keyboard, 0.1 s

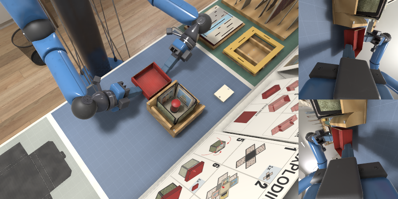R -51 636 357, 68 50 54, -34 86 -38, 0. L 59 636 452, -62 51 -60, -43 -86 -29, 0. Base. Camera 694, -1 89 45, 100 1 0

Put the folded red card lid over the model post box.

R> a1 r7 w1 i6 j1 L> a1 r7 w1 i2 j6
